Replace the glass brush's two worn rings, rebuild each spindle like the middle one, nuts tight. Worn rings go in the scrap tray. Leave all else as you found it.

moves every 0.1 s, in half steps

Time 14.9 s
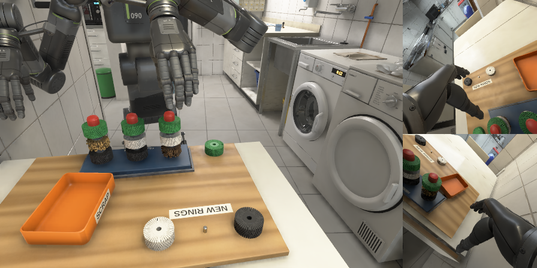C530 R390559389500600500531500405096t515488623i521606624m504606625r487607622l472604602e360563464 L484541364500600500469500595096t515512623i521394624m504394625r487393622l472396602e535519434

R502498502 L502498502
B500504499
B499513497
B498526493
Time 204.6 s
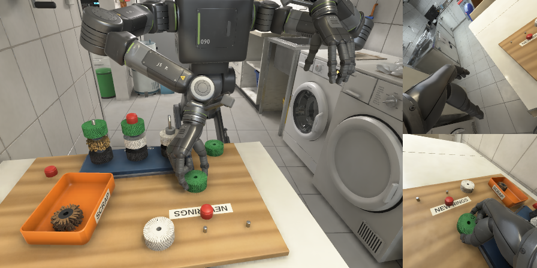C530 R498597362525594476431500428033t515514624i515579625m506544571r490540563l479540557e437518416 L581541404500600500480500598096t515512623i521394624m504394625r487393622l472396602e636524470

Rm500500497r500500497l501500498
Rm500500497r500500497l501501498
Rm500500497r500500497l501501498
hold
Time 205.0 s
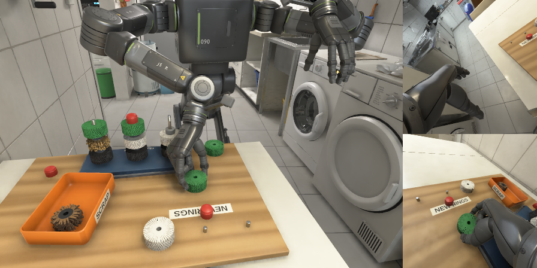C530 R498597362525594476431500428033t515514624i515579625m506544567r491540560l479540554e437518416 L581541404500600500480500598096t515512623i521394624m504394625r487393622l472396602e636524470

R499496502m500500497r500501497l500500498
R499478502
R500454502m500500497l500500498
R500428502
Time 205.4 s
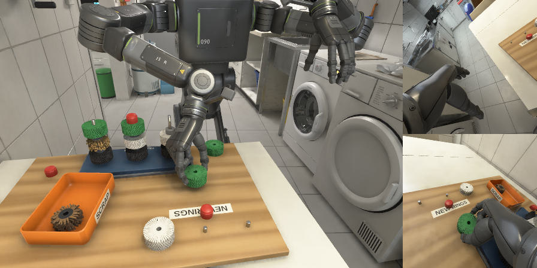C530 R499591362525594476431500428033t515514624i515579625m506544564r491541557l479540552e436516416 L581541404500600500480500598096t515512623i521394624m504394625r487393622l472396602e636524470

R497410505m500501498r499501499l500501499e486450503
R491402513e479446507
R485404524e472450513
R475412539t501516498r500502499l500501499e460456520
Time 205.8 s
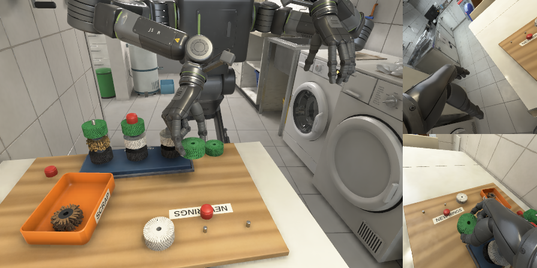C530 R497573365525594476431500428033t515514624i515579625m506545562r490542556l478541551e431506418 L581541404500600500480500598096t515512623i521394624m504394625r487393622l472396602e636524470

R464422552e451460527
R455436567e444466533
R451446574e441472536
R451456576e441484537
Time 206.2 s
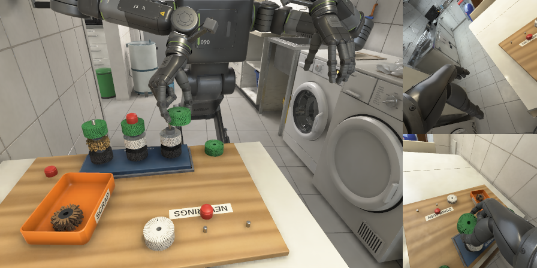C530 R487558380525594476431500428033t515514624i515579625m506545562r490543556l478542551e419498425 L581541404500600500480500598096t515512623i521394624m504394625r487393622l472396602e636524470

R454466571e448488538
R467484550
R479510532
R493510512
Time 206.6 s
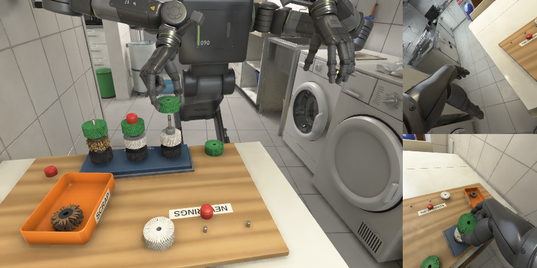C530 R481556389525594476431500428033t515514624i515579625m506545562r490543556l478542551e411497430 L581541404500600500480500598096t515512623i521394624m504394625r487393622l472396602e636525470

R499504504
R500500502
hold
hold
R500510502
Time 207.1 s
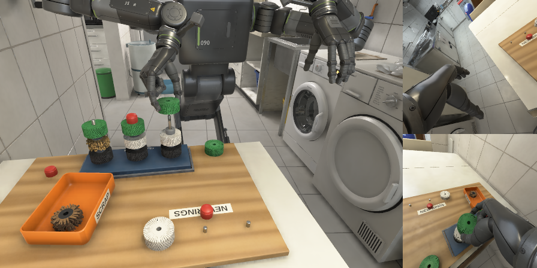C530 R481557389525594476431500428033t515514624i515579625m506545562r490543556l478542551e410498430 L581541404500600500480500598096t515512623i521394624m504394625r487393622l472396602e636525470

R500522502
R500522502
R500514500
hold
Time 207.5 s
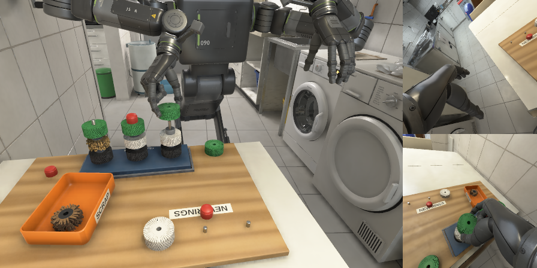C530 R481561389525594476431500428033t515514624i515579625m506545562r490543556l478542551e411500429 L581541404500600500480500598096t515512623i521394624m504394625r487393622l472396602e636525470

R499500502
hold
hold
R500520502
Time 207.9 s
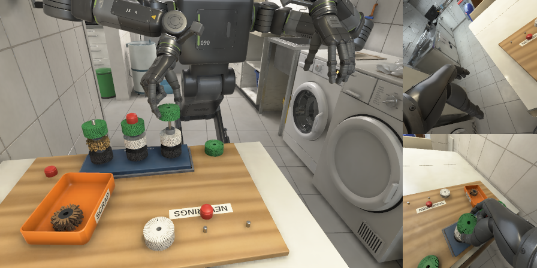C530 R481562389525594476431500428033t515514624i515579625m506545562r490543556l478542551e411500429 L581541404500600500480500598096t515512623i521394624m504394625r487393622l472396602e636525470

R500540502
R500542502
R499530502e505508495
R499516502e503502497
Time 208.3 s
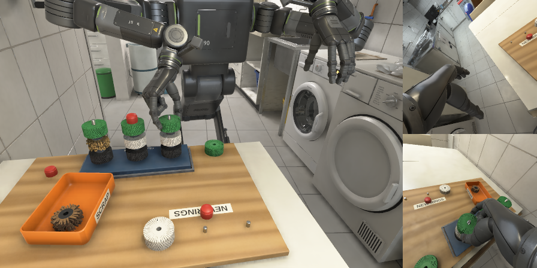C530 R481570389525594476431500428033t515514624i515579625m506545562r490543556l478542551e412504428 L581541404500600500480500598096t515512623i521394624m504394625r487393622l472396602e636525470

hold
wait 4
R500498502t501508499i501492499
R500496502t499500500i500499500
R500494502t500499500i500501500
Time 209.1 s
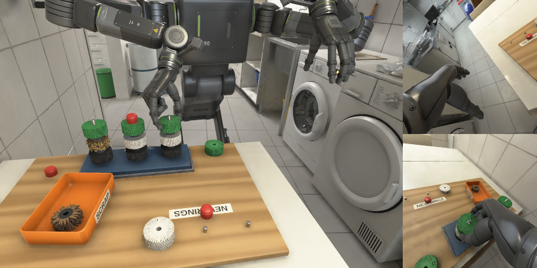C530 R481570389525594477431500428034t515513624i515580625m506545562r490543556l478542551e412504428 L581541404500600500480500598096t515512623i521394624m504394625r487393622l472396602e636525470

R500488500t500499500i500502500
R499472502t500498500i500502500
R496456501t500497500i500502500
R484444500500494500500t500492500i500508500m500499504r500498504l500498503
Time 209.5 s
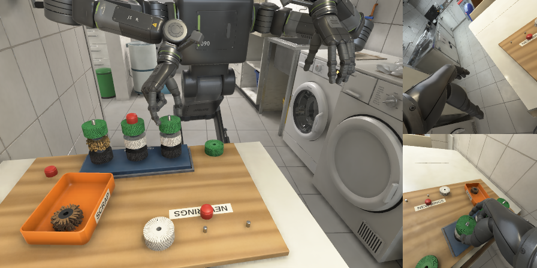C530 R481565389525594476431500428038t514511624i515582625m506545562r490543556l478542551e411502429 L581541404500600500480500598096t515512623i521394624m504394625r487393622l472396602e636525470

R466440496500484500500i500508500m500498507r500499503
R436458491500472500500m500498508r500498507l501498506
R410484488500462500500m500500506r500500504l500500504e394524611
R396498487500456500500m500501505r500500504l500500502
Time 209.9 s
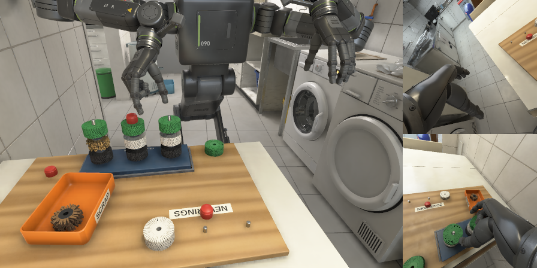C530 R469557387528594482445500416047t515504624i515590625m506543571r490541562l478540556e395502444 L581541404500600500480500598096t515512623i521394624m504394625r487393622l472396602e636525470

R396498487498454500500r500500502l500500502
R397498485498454500500r500500502
R402500486500454500500
R406500487500452500500r500499501l501500501
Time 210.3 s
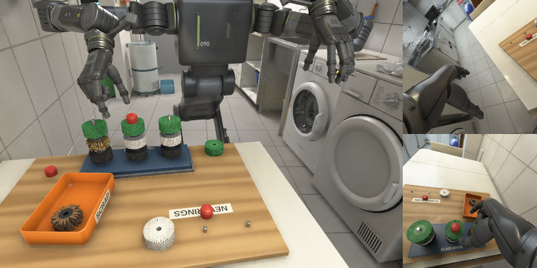C530 R447557384534594492475501403048t515504624i515590625m506544574r490541564l478540558e381513469 L581541404500600500480500598096t515512623i521394624m504394625r487393622l472396602e636525470

R414502487498456500500r500499501
R438510491498472500500r500499501
R470520497499488502500l500499501
R492516500r500500501
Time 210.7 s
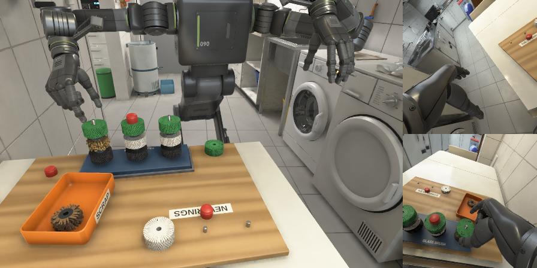C530 R434560382535594499496500400048t515504624i515590625m506544574r490540566l479539559e379517476 L581541404500600500480500598096t515512623i521394624m504394625r487393622l472396602e636525469

hold
hold
hold
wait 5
R504498501
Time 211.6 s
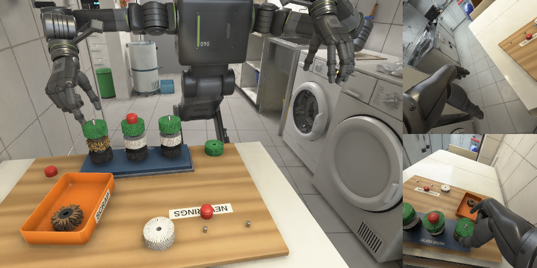C530 R433561382534594499497500400048t515504624i515590625m506544574r490540566l479539560e379517476 L581541404500600500480500598096t515512623i521394624m504394625r487393622l472396602e636525469

hold
hold
hold
R502518501
R504540499
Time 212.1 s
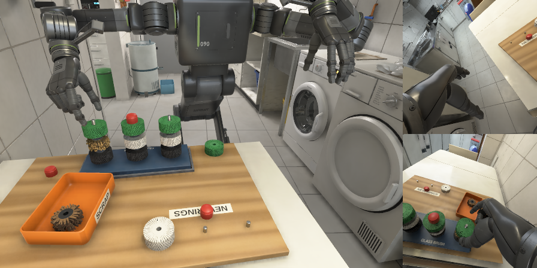C530 R434562382534594499497500400048t515504624i515590625m506544574r490540566l479539560e379517476 L581541404500600500480500598096t515512623i521394624m504394625r487393622l472396602e636525469

R504546499
R502536500
R502516501
R502502501
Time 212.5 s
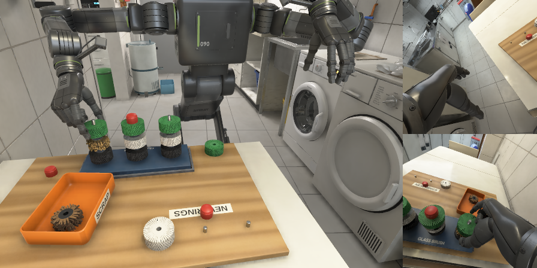C530 R434570382534594499497500400048t515504624i515590625m506544574r490540566l479539560e379517475 L581541404500600500480500598096t515512623i521394624m504394625r487393622l472396602e636525469

hold
hold
Rt500506500i500494500
Rt500512500i500488500
Rt500512500i500488500
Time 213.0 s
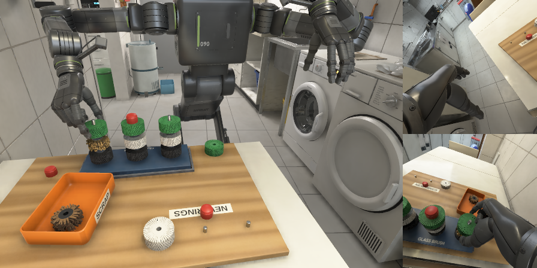C530 R434570382534594499497500400040t515509624i515584625m506544574r490540566l479539560e379517475 L581541404500600500480500598096t515512623i521394624m504394625r487393622l472396602e636525469

Rt501500500i500498500
Rt501503500i501496500r500500499l500500499
Rt501509499i501490499m500500497r500500497l501500498
Rt500515498i501486498l501500497
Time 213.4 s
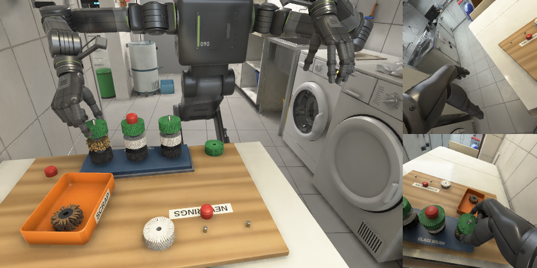C530 R434570382534594499497500400035t515512624i515580625m506544574r490540566l479539559e379517475 L581541404500600500480500598096t515512623i521394624m504394625r487393622l472396602e636525469

Rm500500497r500500497
Rt501515498i501485498m500500497r500500497l501500497
Rm500500497r500500497
Rm500500497r500500497l500501498
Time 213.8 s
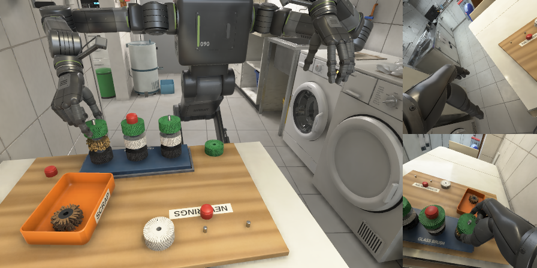C530 R434570382534594499497500400033t515514624i515579625m506544569r491540561l480539555e379517475 L581541404500600500480500598096t515512623i521394624m504394625r487393622l472396602e636525469

Rm500500497r500500497l500500498
hold
R500486502m500500497r499501497l500501498
R500466502
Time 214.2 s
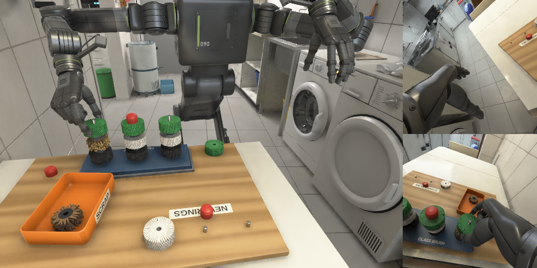C530 R434569382534594499497500400033t515514624i515579625m506544565r490541558l479540552e379517475 L581541404500600500480500598096t515512623i521394624m504394625r487393622l472396602e636525469

R502440500
R500416498m500501498r500501499l500501499
R486430485
R466474463
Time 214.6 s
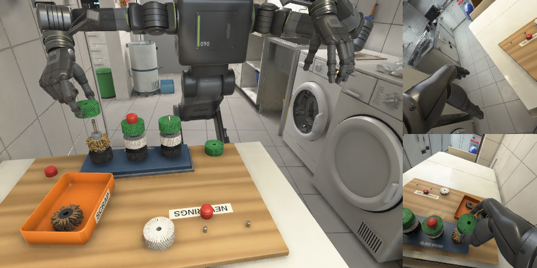C530 R433556380534594498497499400033t515514624i515579625m506545563r490541557l478541551e379516475 L581541404500600500480500598096t515512623i521394624m504394625r487393622l472396602e636525469

R449520447r500502499l500501499
R444548440
R446562441e511488460
R447566443e514486455
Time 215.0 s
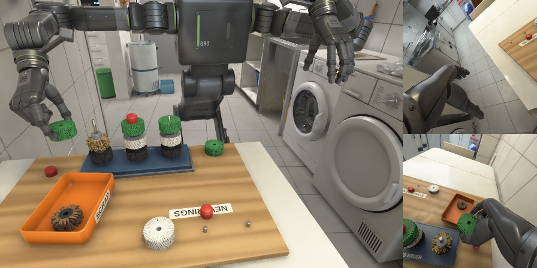C530 R422564368534594499497500400033t515514624i515579625m506545563r490543556l478542550e382514468 L581541404500600500480500598096t515512623i521394624m504394625r487393622l472396602e636525470

R447566443e520488448
R447566443
R449568447
R453574454
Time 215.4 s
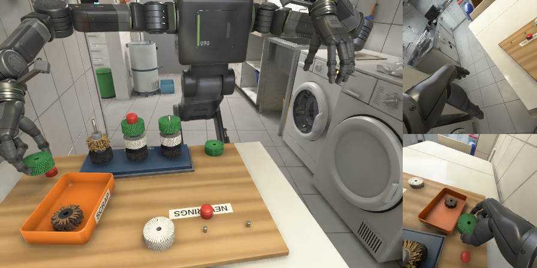C530 R409581355534594499497500400033t515514624i515579625m506545563r490543556l478542550e387513456 L581541404500600500480500598096t515512623i521394624m504394625r487393622l472396602e636525470

R467574467
R484572485
R497558497
R500538502
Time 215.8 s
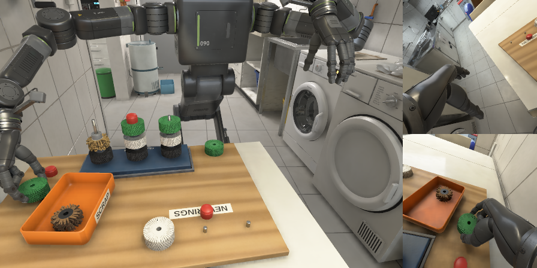C530 R406595351534594499497500400033t515514624i515579625m506545563r490543556l478542550e391520448 L581541404500600500480500598096t515512623i521394624m504394625r487393622l472396602e636525470

R502518501
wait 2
R501498504
hold
Rt501508499i501492499
Rt499500500i500499500
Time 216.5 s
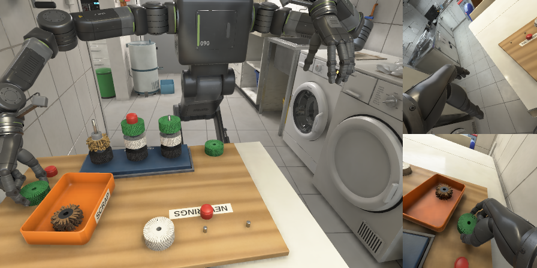C530 R406597351534594499497500400034t515513624i515579625m506545563r490543556l478542550e392521447 L581541404500600500480500598096t515512623i521394624m504394625r487393622l472396602e636525470

R502494501t500499500i500501500
R502492501t500499500i500502500
R502480501t500498500i500502500
R501462504t500497500i500503500
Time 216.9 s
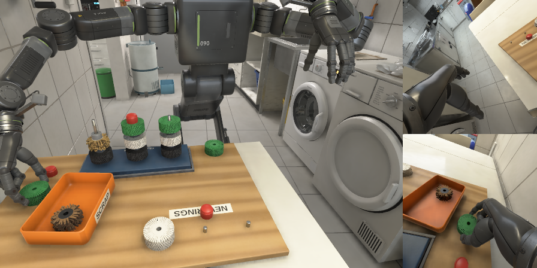C530 R406595351534594499497500400037t515511624i515582625m506545563r490543556l478542550e392520448 L581541404500600500480500598096t515512623i521394624m504394625r487393622l472396602e636525470

R506440507t500492500i500508500m500499504r500498504l500499503e488468517
R514422515m500499506e482460527
R528416530m500500506r500498507l501498506
R543424547m500500506l501499503
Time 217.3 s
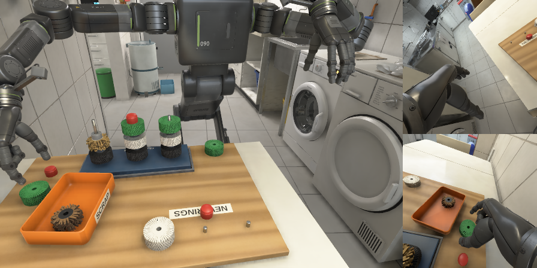C530 R410580355534594498496500400048t515504624i515589625m506544569r490541562l478540555e388513454 L581541404500600500480500598096t515512623i521394624m504394625r487393622l472396602e636525470

R554434561m500500505l501498503
R560442565m500499504r500500502l501499503
R562446565r500500502
R562446565m500500501r500500502l500500502
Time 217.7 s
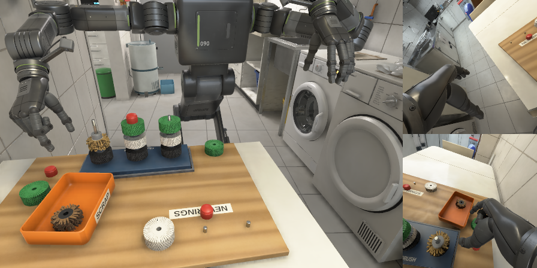C530 R420569367534594498496499400048t515503624i515589625m506543573r490541564l479539558e382513467 L581541404500600500480500598096t515512623i521394624m504394625r487393622l472396602e636525470

R562446565
R559448563
R548464552
R534492535
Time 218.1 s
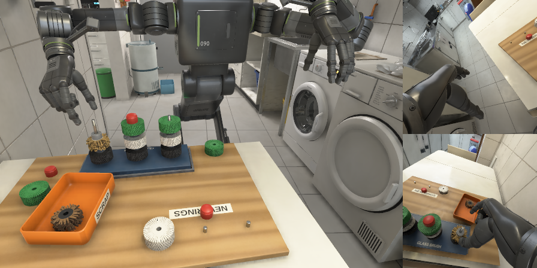C530 R432559380534594498496499400048t515503624i515589625m506544574r490541566l479539559e379516475 L581541404500600500480500598096t515512623i521394624m504394625r487393622l472396602e636525470

R519508518
hold
hold
hold
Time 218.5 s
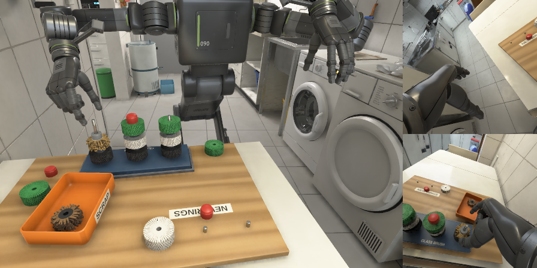C530 R434561382534594499497500400048t515503624i515589625m506544574r490541566l479539559e379516476 L581541404500600500480500598096t515512623i521394624m504394625r487393622l472396602e636525470

hold
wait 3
R500516502t500507500i500494500
R500534502t500512500i500488500
R500550502t500513500i500487500
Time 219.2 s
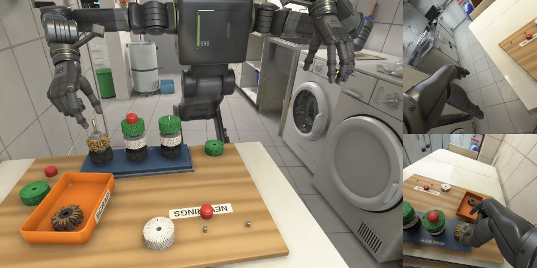C530 R434565382534594499497500400039t515509624i515583625m506544574r490541566l479539559e379516476 L581541404500600500480500598096t515512623i521394624m504394625r487393622l472396602e636525470

R502554501t500501500i500498500
R502544501t500505500i500495500m500500499
R502530501t500499500i500498500m500500501
R500514502t500503500i500496500m500500501
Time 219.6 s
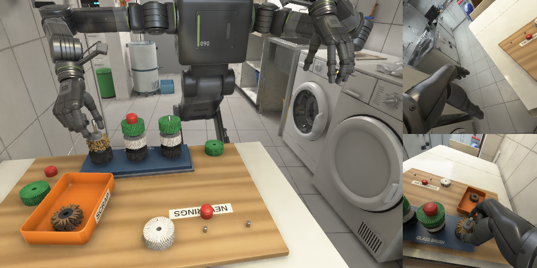C530 R434574382534594499497500400029t515516624i515576625m506544574r490541566l479539559e380516474 L581541404500600500480500598096t515512623i521394624m504394625r487393622l472396602e636525470

Rt501500500i500499500
Rt501506499i501494499m500500499
Rt500502500i500499500m499500500
Rt500502500i500498500
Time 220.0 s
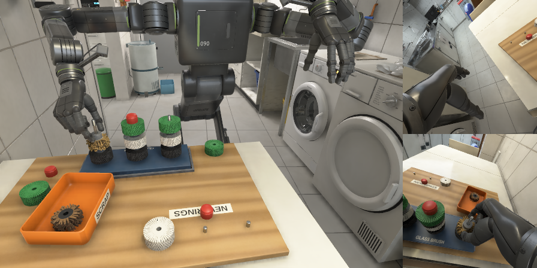C530 R434575382534594499497500400025t516518624i515572625m506544574r490541566l479539559e380516474 L581541404500600500480500598096t515512623i521394624m504394625r487393622l472396602e636525470

Rt499501501
Rt500507500i500494500
Rt500512500i500489500m501500500
Rt500512500i500489500
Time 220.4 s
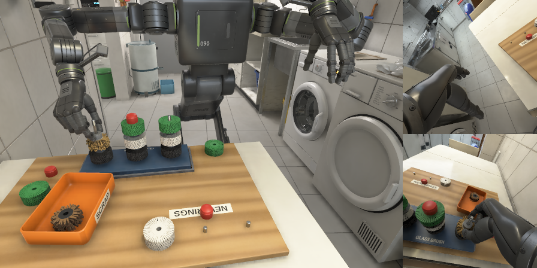C530 R434575382534594499497500400013t515527624i515565625m506544574r490541566l479539559e380516474 L581541404500600500480500598096t515512623i521394624m504394625r487393622l472396602e636525470

Rt500510500i500495500
Rt500501499i500497499
Rt500505498i501491497m500500498r500500499l500501499
Rt501510496i502486495m500500497r500500497l501500497
